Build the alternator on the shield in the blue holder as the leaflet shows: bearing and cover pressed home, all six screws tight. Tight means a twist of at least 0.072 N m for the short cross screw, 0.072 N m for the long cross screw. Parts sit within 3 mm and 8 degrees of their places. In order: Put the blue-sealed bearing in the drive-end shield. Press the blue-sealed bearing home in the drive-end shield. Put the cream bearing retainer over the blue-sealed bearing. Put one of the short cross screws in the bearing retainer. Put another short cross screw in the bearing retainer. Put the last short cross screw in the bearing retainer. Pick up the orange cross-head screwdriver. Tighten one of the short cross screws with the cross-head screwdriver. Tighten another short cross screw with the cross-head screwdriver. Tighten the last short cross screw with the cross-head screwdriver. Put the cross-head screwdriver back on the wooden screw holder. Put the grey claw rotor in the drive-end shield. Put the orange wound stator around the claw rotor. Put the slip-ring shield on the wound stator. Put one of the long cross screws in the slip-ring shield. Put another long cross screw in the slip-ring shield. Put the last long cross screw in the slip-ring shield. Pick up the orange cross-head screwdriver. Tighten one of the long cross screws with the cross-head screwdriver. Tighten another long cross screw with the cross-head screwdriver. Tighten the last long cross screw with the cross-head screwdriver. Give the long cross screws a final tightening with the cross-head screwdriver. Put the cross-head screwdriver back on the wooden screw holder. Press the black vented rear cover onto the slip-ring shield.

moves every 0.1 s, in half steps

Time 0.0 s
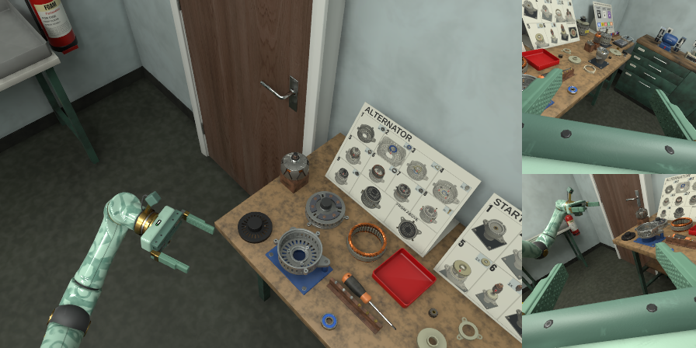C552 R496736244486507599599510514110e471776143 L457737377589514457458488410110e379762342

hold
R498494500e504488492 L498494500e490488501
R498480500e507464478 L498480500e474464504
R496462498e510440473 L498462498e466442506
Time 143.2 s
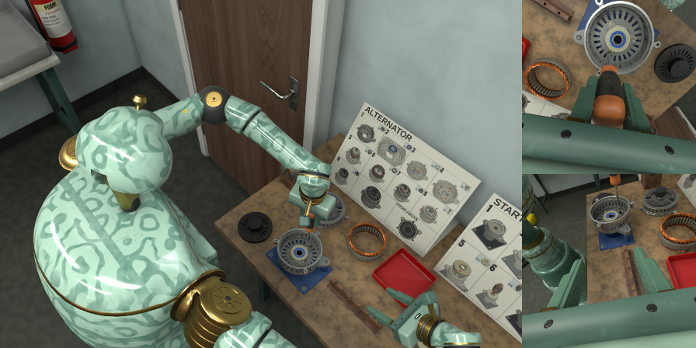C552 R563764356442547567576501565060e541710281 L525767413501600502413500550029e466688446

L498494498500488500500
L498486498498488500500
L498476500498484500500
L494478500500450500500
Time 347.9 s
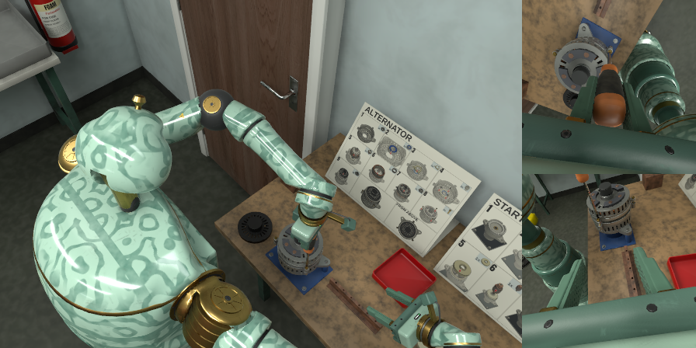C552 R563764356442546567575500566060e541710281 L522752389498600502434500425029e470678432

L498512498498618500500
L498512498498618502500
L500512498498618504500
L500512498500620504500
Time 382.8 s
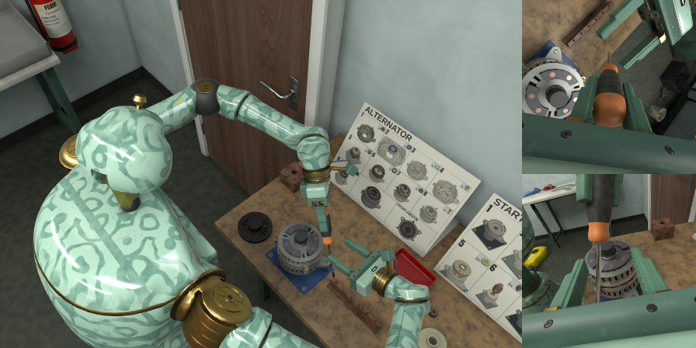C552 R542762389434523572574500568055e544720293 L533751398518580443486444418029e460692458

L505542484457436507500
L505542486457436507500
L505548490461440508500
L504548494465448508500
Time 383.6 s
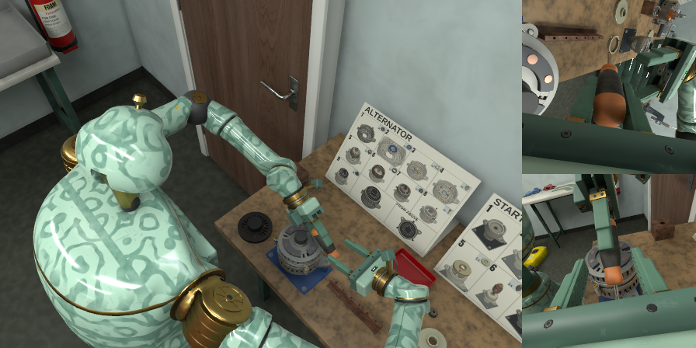C552 R542761389434523572574500568055e544720293 L535767395553556437537417457029e450710467

hold
L500502500500498500500
hold
L498498500
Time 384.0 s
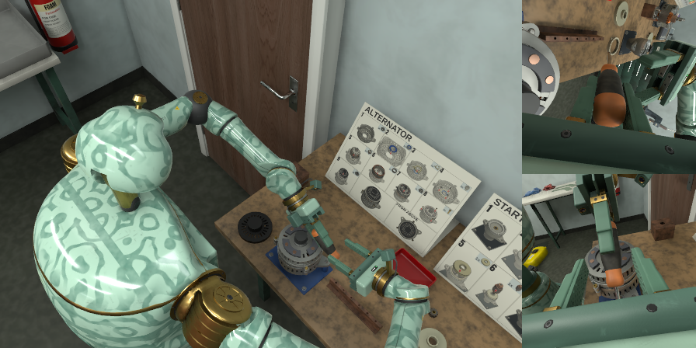C552 R542761389434523572574500568055e544720293 L536768395554556437538417458029e451710467

hold
R498500500
R490506507
R481514515502502500500
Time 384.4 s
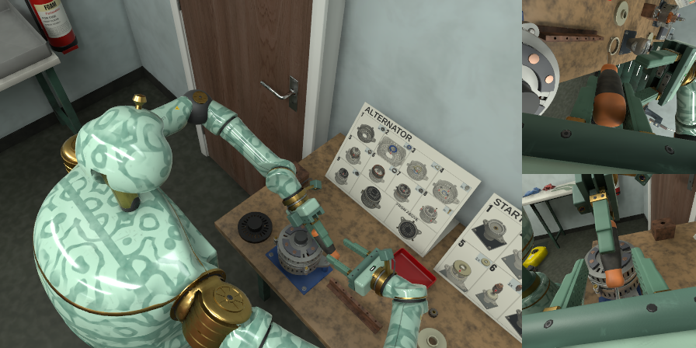C552 R541763390434523572574500568055e544720293 L536768395554556438538417458029e451709467

R479514517
R481512517
R481512515500500498500
R483512515
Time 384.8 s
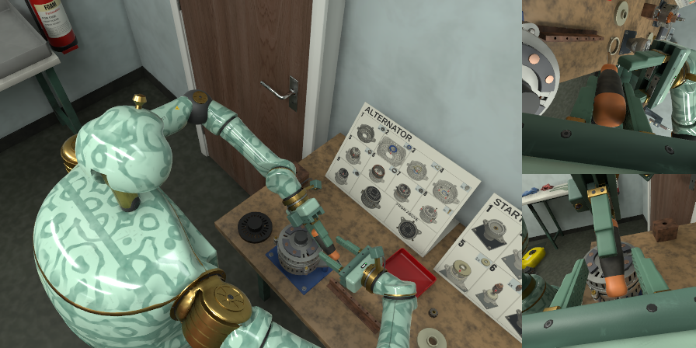C552 R537766393435523572574499567055e544723295 L536768395554556438538417458029e451709467

R485510515
R487508513
R492504507
hold
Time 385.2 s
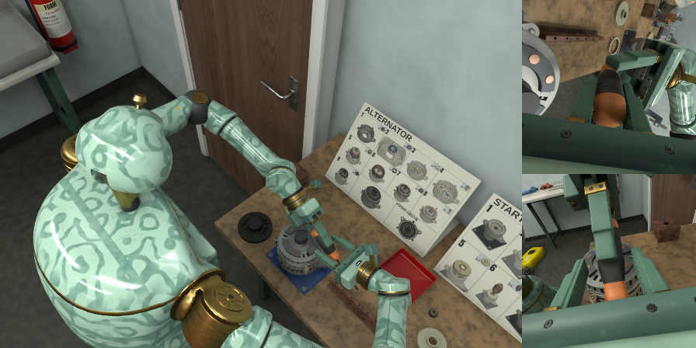C552 R535767396435523572574499567055e544724296 L536768395554556437538417458029e451709467

R498500500
R498500500500500500460
R498500500500500500460
R500498500500500500460
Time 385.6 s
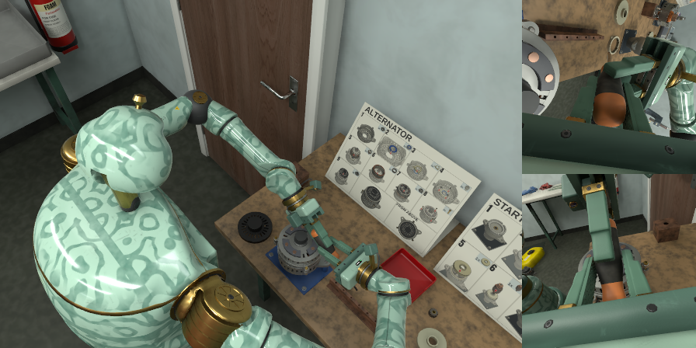C552 R535767396435523573574499567033e544724296 L535768395554556437538417458029e451710467

hold
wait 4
L500500502500500500527
hold
hold
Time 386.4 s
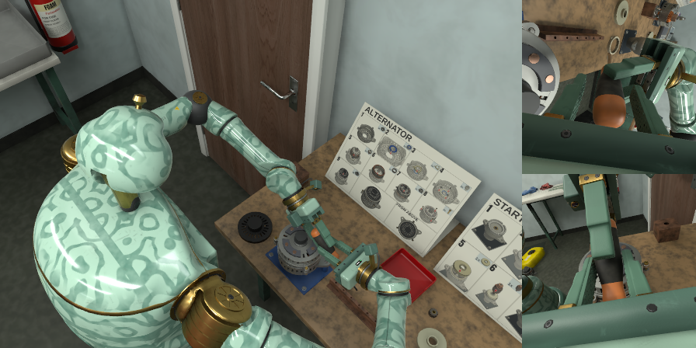C552 R535767396435523572574499567033e544724296 L535768395553556437538417458056e450710467

hold
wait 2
L489488511
L478476525
L470470534
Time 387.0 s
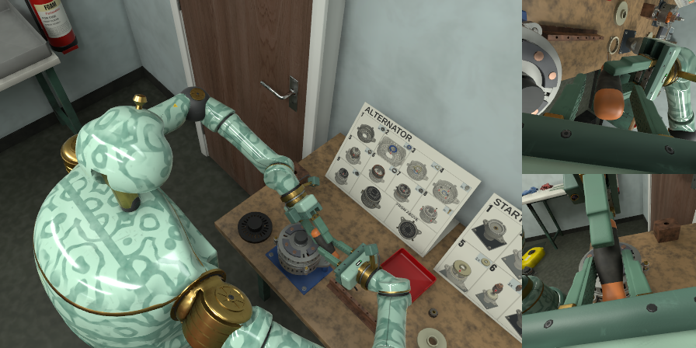C552 R535767396435523572574499567033e544724296 L533766398554556437538417458056e448708470

L466468538
R498500500 L465466540500500498500
R502502498 L463470542502502496500
R514512495498502498500 L453478553511504489500
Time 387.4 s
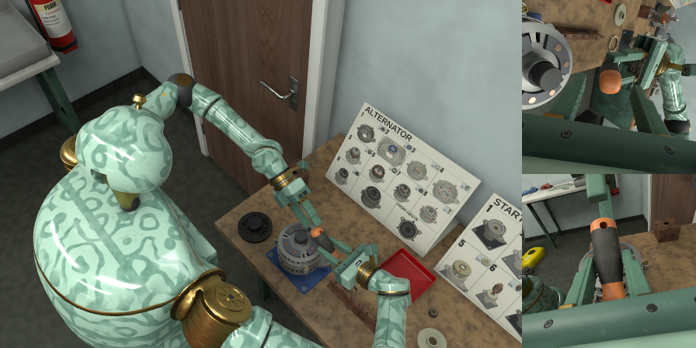C552 R535767396435523572574499567033e544725296 L526759407554556438536417457056e439703478

R531526490492502494500e507494510 L442484567519508481500
R549544485485502489500 L435488574526512474500
R563560482479504483500 L435490578530514470500
R567574480473508476500 L439492574532516468500
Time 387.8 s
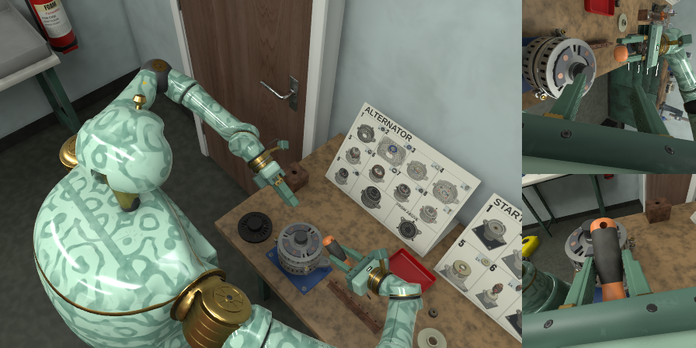C552 R545777393438534571575499566033e545724300 L513756422561556444518422441056e421698487

R565582480470508474500 L444494569532516466500
R559588482468508474500 L444494567534516464500
R549592483469508476500 L446494565534516466500
R537590486473506478500 L448496563534514466500
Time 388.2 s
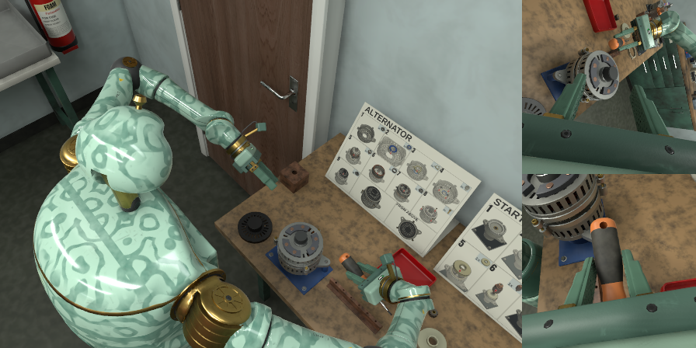C552 R557796389450559563579500561033e546726306 L501755437569553450491438422056e400701491

R527584490477506483500 L450494563532514466500
R514568495485504487500 L448494563532516466500
R504548496 L444494565534516466500
R500534498 L442494569534516464500
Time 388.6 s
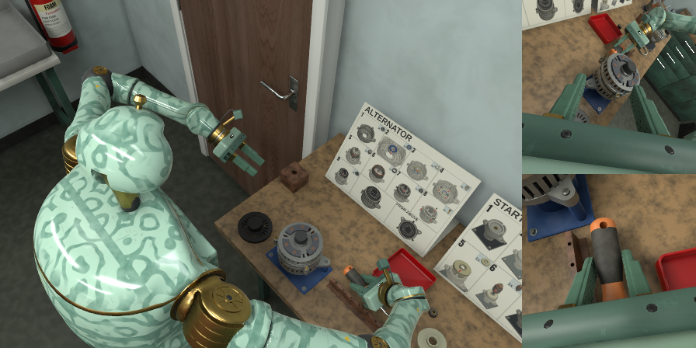C552 R561811388457570557580500559033e545730312 L489753451576547455470464412056e379707488

R500526498498500498500 L439494572532516466500
R498522500 L437496574530514470500
R498520500 L437496572526512474500
R500512500 L450496557517508481500
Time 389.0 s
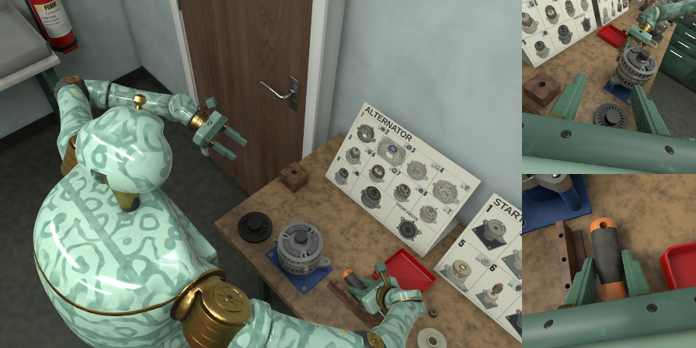C552 R561816388458571557580500560033e543733315 L475752467581539457456493411056e362709482

L465496540511504487500
L483498521
hold
hold
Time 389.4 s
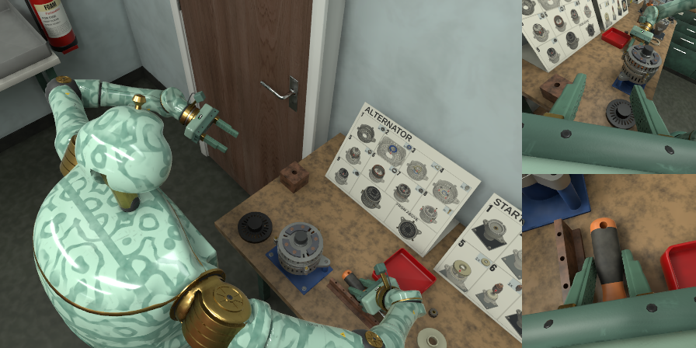C552 R561816387458571557580500560033e543734316 L471752473583536457454500411056e359708481

hold
L500500500
R500500500500502500517
hold
hold
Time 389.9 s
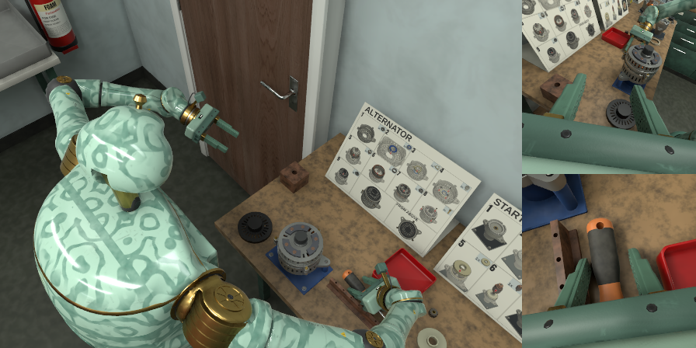C552 R562816388459571558581499559048e543734316 L471752473583536457454500411056e359708481

hold
hold
hold
hold
R499484488
